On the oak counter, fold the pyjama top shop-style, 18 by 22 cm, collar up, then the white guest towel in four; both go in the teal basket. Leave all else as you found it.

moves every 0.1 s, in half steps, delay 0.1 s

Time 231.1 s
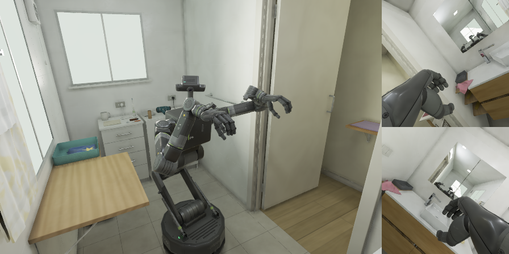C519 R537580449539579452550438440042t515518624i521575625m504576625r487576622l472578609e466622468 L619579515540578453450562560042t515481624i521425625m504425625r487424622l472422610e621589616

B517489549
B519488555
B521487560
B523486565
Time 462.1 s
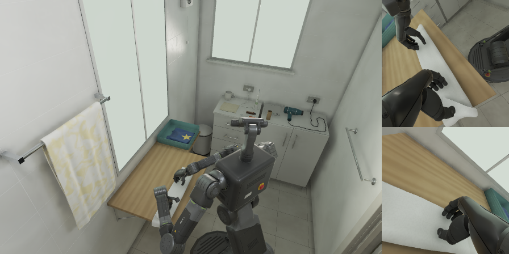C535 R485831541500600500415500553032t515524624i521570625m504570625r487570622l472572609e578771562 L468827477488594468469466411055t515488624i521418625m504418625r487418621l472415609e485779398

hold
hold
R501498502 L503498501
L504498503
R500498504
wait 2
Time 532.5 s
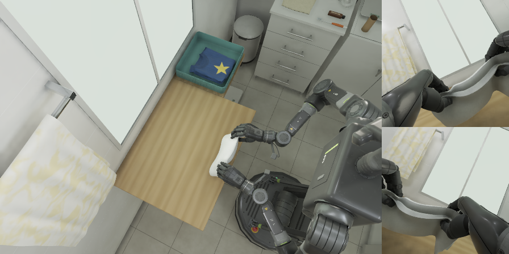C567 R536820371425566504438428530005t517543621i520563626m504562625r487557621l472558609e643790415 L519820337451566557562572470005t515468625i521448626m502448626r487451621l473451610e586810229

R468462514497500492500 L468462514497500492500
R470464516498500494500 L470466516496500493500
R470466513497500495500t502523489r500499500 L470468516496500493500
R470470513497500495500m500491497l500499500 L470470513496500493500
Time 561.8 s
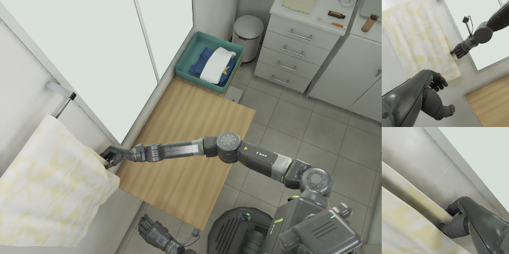C567 R394769325426510434434500575003t515537625i521555625m504556626r487551622l472553610e523758337 L442800274455571554567567468049t515485624i521421625m504421626r487420622l473419609e502800166

Rt500506500i500494500m500494500
Rt500507499i500492498m500493499
Rt501515495i499491497m500495497l500499500
Rt502529489i498486494m501491495
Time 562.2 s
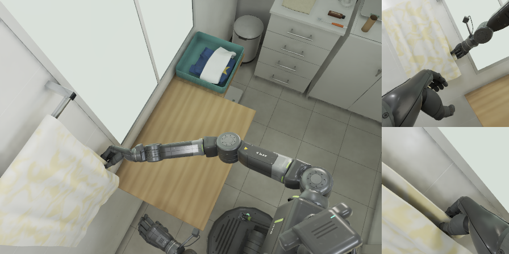C567 R394769325426510434434500575001t515536626i522553626m504551627r487547622l472550610e523758337 L442800274455571554567567468049t515485624i521421625m504421626r487420622l473419609e502800166

Rt504540481i497480491m501489493
Rt504540481m501488494
hold
hold
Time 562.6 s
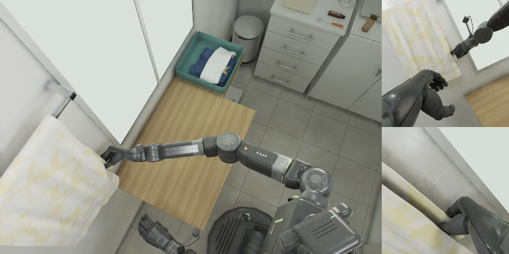C567 R394769325426510434434500575000t515538626i522552626m503551627r487547622l472549610e523758337 L442800274455571554567567468049t515485624i521421625m504421626r487420622l473419609e502800166

R504498499
hold
hold
R504496499
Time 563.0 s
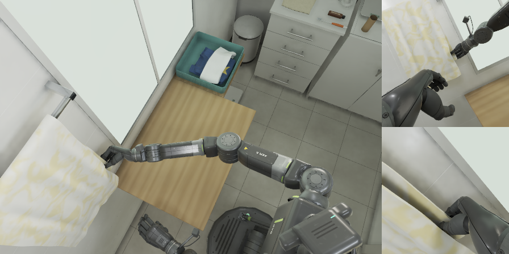C567 R394769325426510434434500575000t516538626i523553626m504551627r487547622l472549610e523758337 L442800274455571554567567468049t515485624i521421625m504421626r487420622l473419609e502800166

hold
hold
hold
hold
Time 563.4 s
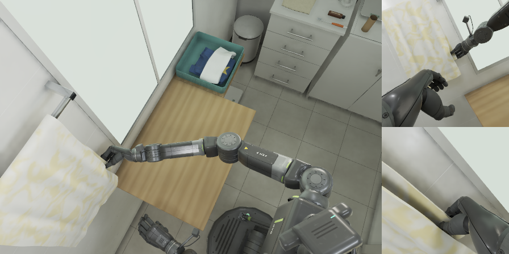C567 R394769324425510434434500575000t516538626i523553626m504551627r487547622l472549610e524758338 L442800274455571554567567468049t515485624i521421625m504421626r487420622l473419609e502800166

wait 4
R503498501
R504502499
R504504499
R504508499
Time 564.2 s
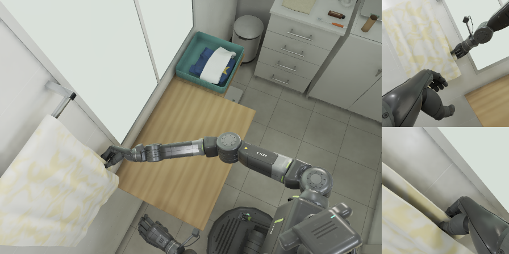C567 R394769325425510434434500575000t516538626i523553626m504551627r487547622l472549610e524758337 L442800274455571554567567468049t515485624i521421625m504421626r487420622l473419609e502800166

R503510501
R503512501
R503510501
R504508499500498500500
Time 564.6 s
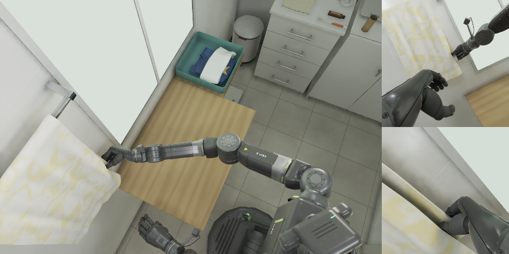C567 R394772325425510434434499575000t516538626i523553626m504551627r487547622l472549610e523759337 L442800274455571554567567468049t515485624i521421625m504421626r487420622l473419609e502800166

R504508499
R503508501
R503510498
R504510499
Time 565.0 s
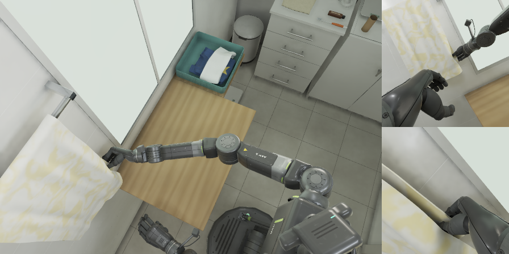C567 R394774325426510433433500574000t516538626i523553626m504551627r487547622l472549610e523759336 L442800274455571554567567468049t515485624i521421625m504421626r487420622l473419609e502800166

R503510501
R503510501
R503508501
R506510501
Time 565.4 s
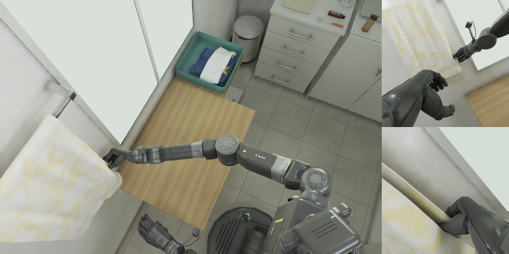C567 R394777324426510433433499574000t516538626i523553626m504551627r487547622l472549610e522759335 L442800274455571554567567468049t515485624i521421625m504421626r487420622l473419609e502800166

R504510499
R504510499
R503508501
R503506501
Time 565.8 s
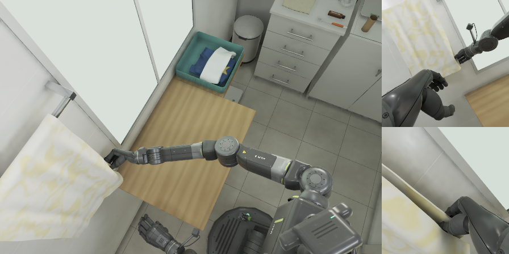C567 R394779324426511433433500574000t516538626i523553626m504551627r487547622l472549610e522760334 L442800274455571554567567468049t515485624i521421625m504421626r487420622l473419609e502800166

R503502501
hold
hold
hold
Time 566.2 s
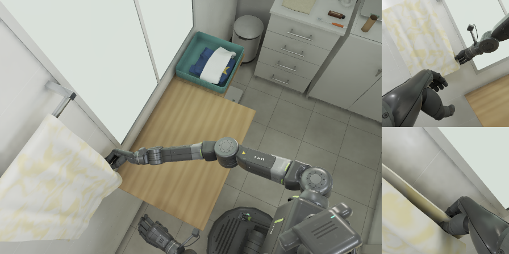C567 R394780325426510433433500574000t516538626i523553626m504551627r487547622l472549610e522760333 L442800274455571554567567468049t515485624i521421625m504421626r487420622l473419609e502800166

hold
hold
hold
hold
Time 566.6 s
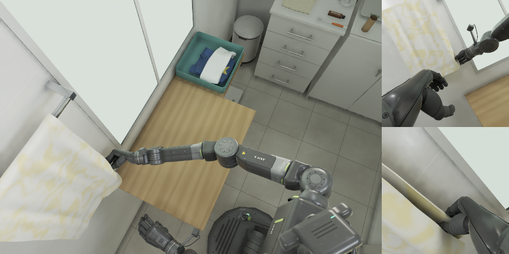C567 R394780325426510433433500574000t516538626i523553626m504551627r487547622l472549610e522760333 L442800274455571554567567468049t515485624i521421625m504421626r487420622l473419609e502800166

hold
hold
hold
hold
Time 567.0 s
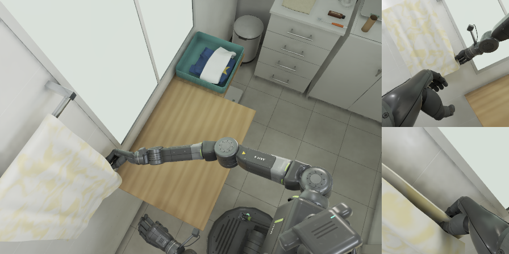C567 R394780325426510433433500574000t516538626i523553626m504551627r487547622l472549610e522760333 L442800274455571554567567468049t515485624i521421625m504421626r487420622l473419609e502800166

hold
hold
hold
hold
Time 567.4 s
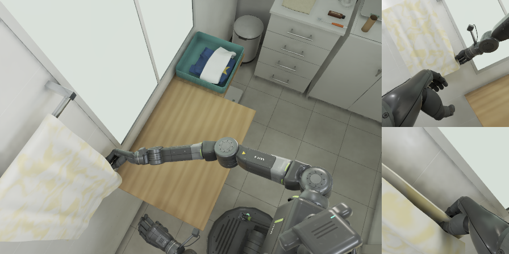C567 R394780325426510433433500574000t516538626i523553626m504551627r487547622l472549610e522760333 L442800274455571554567567468049t515485624i521421625m504421626r487420622l473419609e502800166

hold
hold
hold
hold
hold
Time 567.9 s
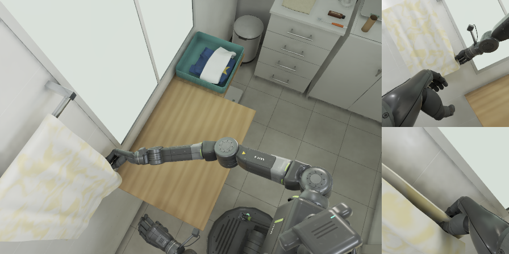C567 R394780325426510433433500574000t516538626i523553626m504551627r487547622l472549610e522760333 L442800274455571554567567468049t515485624i521421625m504421626r487420622l473419609e502800166

hold
R504498502
R506498506
R508498509
R508498509
R507498510
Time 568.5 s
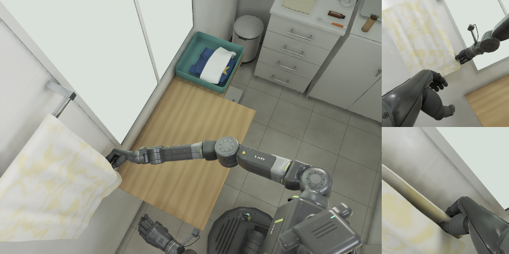C567 R395780326426510434433500574000t516538626i523553626m504551627r487547622l472549610e522760334 L442800274455571554567567468049t515485624i521421625m504421626r487420622l473419609e502800166

R508498512
R509498513499500498500
R511498512
R509498513
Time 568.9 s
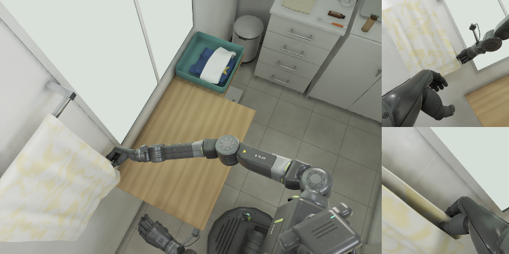C567 R396781328426511433433500574000t516538626i523553626m504551627r487547622l472549610e523760336 L442800274455571554567567468049t515485624i521421625m504421626r487420622l473419609e502800166

R509500511
R508498512
R508498512
R508498512
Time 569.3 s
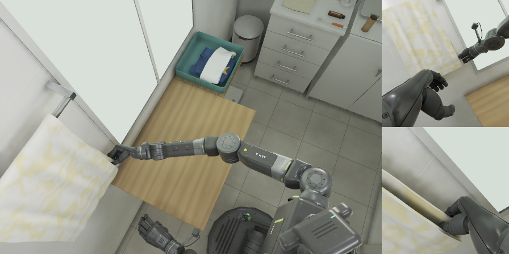C567 R397781330426511433433501574000t516538626i523553626m504551627r487547622l472549610e524759338 L442800274455571554567567468049t515485624i521421625m504421626r487420622l473419609e502800166

R508498509
R507498507
R507498507
hold
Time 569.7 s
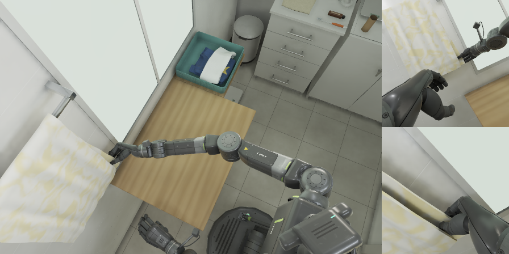C567 R398781332426511433433501574000t516538626i523553626m504551627r487547622l472549610e525759339 L442800274455571554567567468049t515485624i521421625m504421626r487420622l473419609e502800166

hold
hold
hold
hold
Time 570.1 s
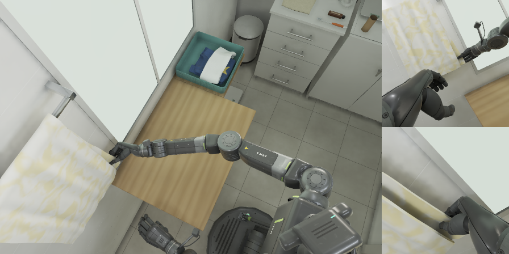C567 R398781333426511433433500574000t516538626i523553626m504551627r487547622l472549610e525759339 L442800274455571554567567468049t515485624i521421625m504421626r487420622l473419609e502800166

hold
hold
hold
hold
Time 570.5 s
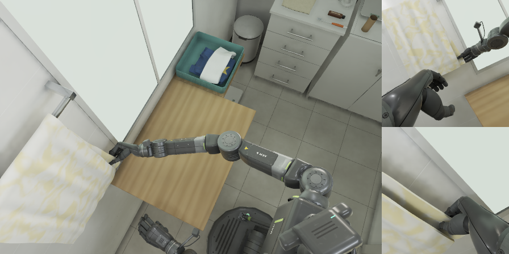C567 R398781333426511433433500574000t516538626i523553626m504551627r487547622l472549610e525759339 L442800274455571554567567468049t515485624i521421625m504421626r487420622l473419609e502800166

hold
hold
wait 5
Rt503534484i497482492m501491494r500501500l500502500
Rt501522491i498489495m500494496r500502500l500503500
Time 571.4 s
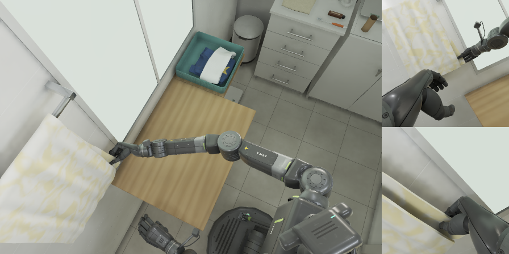C567 R398781333426511433433500574000t516538626i522553626m504551627r487547622l472549610e525759339 L442800274455571554567567468049t515485624i521421625m504421626r487420622l473419609e502800166

Rt500503497i499503499m500504498r500507500l499508500
R503496501501500502500t500502499i500499499m500501499r500505500l499505500
Rt500496499i499504499m500506499r500509500l500509500
R504498499t500498500i500501499m500503500r500504500l501504500
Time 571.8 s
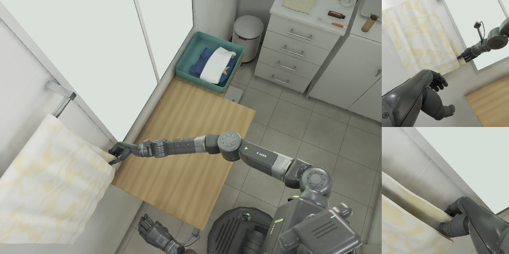C567 R398781333426511433433500574002t515538625i521556626m504555626r487553622l472556609e525759339 L442800274455571554567567468049t515485624i521421625m504421626r487420622l473419609e502800166

R507498503t500492499i500508498m500508499r500508500l500507500
R507498507t500491500i500509500m500509500r500508500l500507500
R511496512m500507500r500508500l500507500
R514496517t500498500i500502501m500502500r500503500
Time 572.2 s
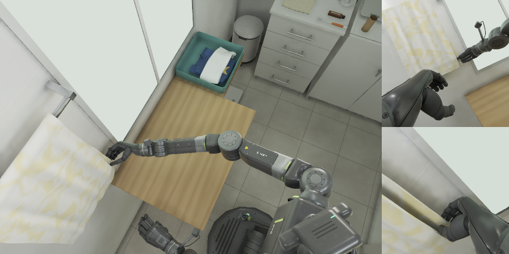C567 R399781334426511433433500574019t515530624i521564625m504564625r487563622l472565610e526759340 L442800274455571554567567468049t515485624i521421625m504421626r487420622l473419609e502800166

R517498522t500499500i500501500m500501500r500503500l500503500
R519498525t500499500i500501500
R521496527
R521496524t500497500i500502500m500502500r500502500l500502500
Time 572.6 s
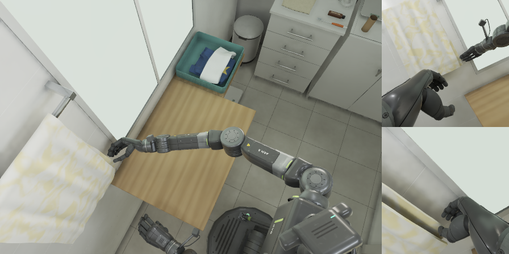C567 R402781339426511434433500574023t515528624i521566625m504566625r487567622l473568610e528759344 L442800274455571554567567468049t515485624i521421625m504421626r487420622l473419609e502800166

R523496523
R525498519504500499500t500497500i500502500m500503500r500502500l500502500
R533498517509498499500t500498500i500503500m500503500r500502500l500503500
R542498515512496497500t500498500r500503500
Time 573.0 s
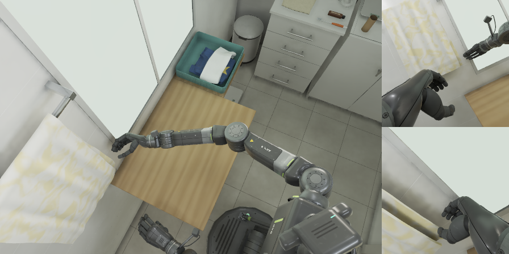C567 R406781343426512434433498574028t515525624i521568625m504568625r487569622l473570610e532759349 L442800274455571554567567468049t515485624i521421625m504421626r487420622l473419609e502800166

R548498514518494495500t500497500i500503500m500503500r500503500l500503500
R552500509521494496500
R555500507523494494500t500496500i500503500m500503500r500503500l500503500
R555500504523494494500
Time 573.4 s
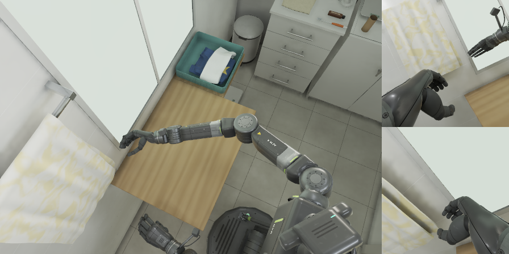C567 R416782346429523434430491571034t515522624i521571625m504572625r487572622l473574610e542758357 L442800274455571554567567468049t515485624i521421625m504421626r487420622l473419609e502800166

R553498500526494495500t500496500i500504500m500504500r500504500l500504500
R553502496526494495500t500498500m500502500r500502500
R552502494525494498500t500496500i500504500m500504500r500504500l500504500
R550504493525496498500t500498500i500502500m500502500r500502500
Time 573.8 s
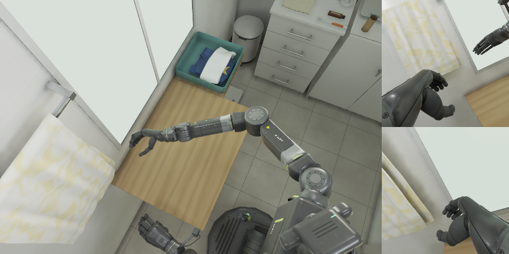C567 R427783346433538437427482566042t515519624i521575625m504575625r487576622l473578610e552757364 L442800274455571554567567468049t515485624i521421625m504421626r487420622l473419609e502800166

R551506490525496498500t500496500i500503500m500504500r500504500l500504500
R552506487527496497500m500502500r500502500l500502500
R553508486528498498500t501496500i500504500m500504500r500504500l500503500e546506515
R553510486528498498500i500502500m500502500r500502500e547508512
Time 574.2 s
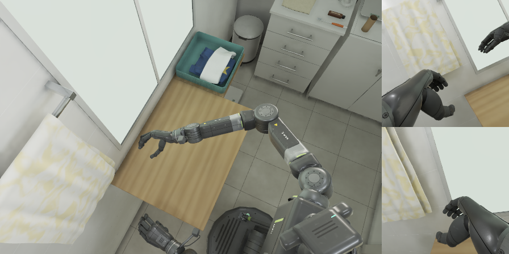C567 R438785345435551444425471560049t514515624i521579625m504579625r487579622l473582610e563760368 L442800274455571554567567468049t515485624i521421625m504421626r487420622l473419609e502800166

R555512485529500500500t500496500i500504500m500504500r500504500l500504500e549516508
R557512481532500501500t500498500i500502500m500502500r500502500l500502500e551522504
R559516477532502501500t500496500i500504500m500504500r500504500l500503500
R558516476532502501500t500498500i500502500m500502500r500502500l500501500
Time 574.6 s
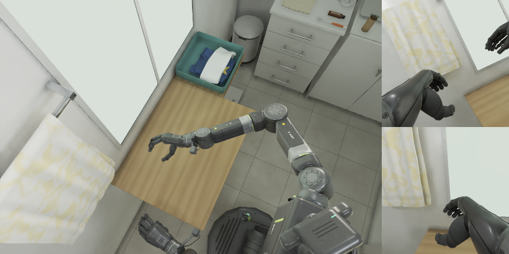C567 R449788342435562456426459553056t515511624i521582625m504583625r487583622l473586610e573763370 L442800274455571554567567468049t515485624i521421625m504421626r487420622l473419609e501800166

R560518474533504502500t500496500i500504500m500504500r500504500l500502500
R554516473531504503500t500497500i500503500l500503499
R535510481518502502500
R513502491
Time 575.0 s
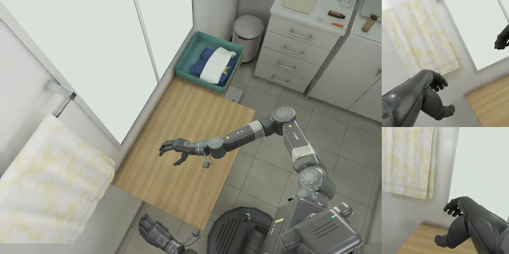C567 R461792337433569473428447545064t515507624i521587625m504587625r487587622l473588609e583769369 L443800274455571554567567468049t515485624i521421625m504421626r487420622l473419609e501800166

R502498499500500500500
Rl499503499
hold
hold
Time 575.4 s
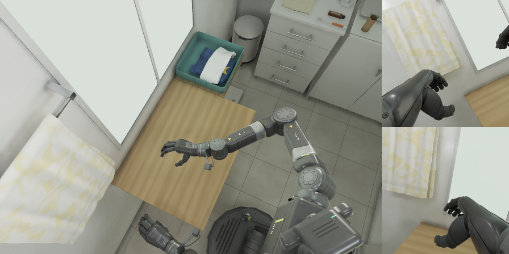C567 R461793337433569474428447544065t515507624i521587625m504587625r487587622l473587610e584770369 L442800274455571554567567468049t515485624i521421625m504421626r487420622l473419609e502800166

hold
hold
hold
hold
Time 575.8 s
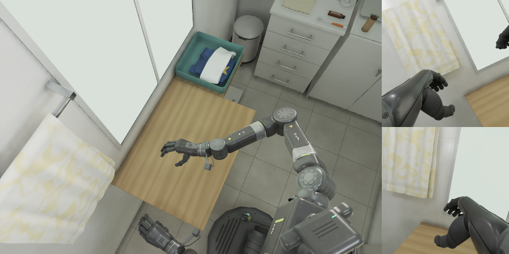C567 R461793337433569473428447544065t515507624i521587625m504587625r487587622l473587610e584770369 L443800274455571554567567468049t515485624i521421625m504421626r487420622l473419609e502800166

hold
hold
hold
hold
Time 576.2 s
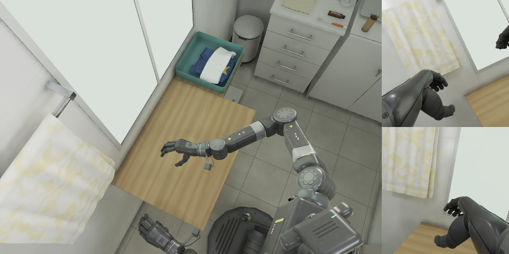C567 R461793337433569473428447544065t515507624i521587625m504587625r487587622l473587610e584770369 L443800274455571554567567468049t515485624i521421625m504421626r487420622l473419609e502800166

done
